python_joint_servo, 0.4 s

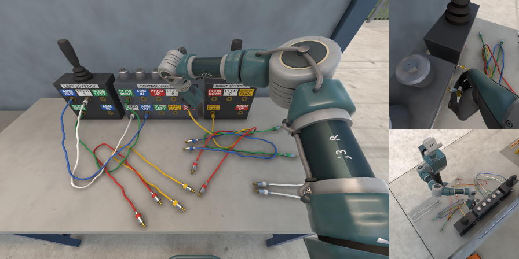R joints 106 7 -114 70 -92 81 -16, 665 31 117, 39 35 -85, 0 -93 -38, 1, tips 18 38 105, 18 62 108, 6 46 62, -10 44 56, -22 42 51. Torso joints 661. Base. Head 0 47. Camera 133 -2 522, 68 0 -73, 0 -100 0
arm.servo_j([1.852, 0.122, -1.982, 1.228, -1.605, 1.418, -0.281])
arm.gripper.move(0.001)
arm.move_thumb(0.018, 0.038, 0.105)
arm.move_index(0.018, 0.062, 0.108)
arm.move_middle(0.006, 0.046, 0.062)
arm.move_ring(-0.010, 0.044, 0.056)
arm.move_little(-0.022, 0.042, 0.051)
torso.move(0.661)
base.move(0.000, 0.000, 0.000)
head.move(0.000, 0.821)

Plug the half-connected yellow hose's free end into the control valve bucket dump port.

arm.servo_j([1.858, 0.128, -1.981, 1.241, -1.611, 1.416, -0.274])
arm.gripper.move(0.000)
arm.move_thumb(0.024, 0.063, 0.086)
arm.move_index(0.023, 0.037, 0.090)
base.move(0.000, 0.000, 0.001)
